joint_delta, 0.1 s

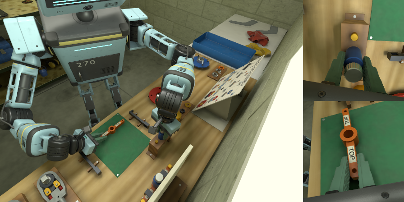R joints 66 30 -43 92 -83 86 -69, 464 -79 20, -29 73 -62, 93 38 1, 14. L joints 114 24 -84 71 -93 95 -29, 606 152 119, 0 0 -100, -97 -24 0, 30. Torso joints 420. Base. Camera 871 -70 701, -57 33 -75, 43 90 7

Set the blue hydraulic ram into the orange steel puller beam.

R500499500500500500501486 L500500500500500500500470
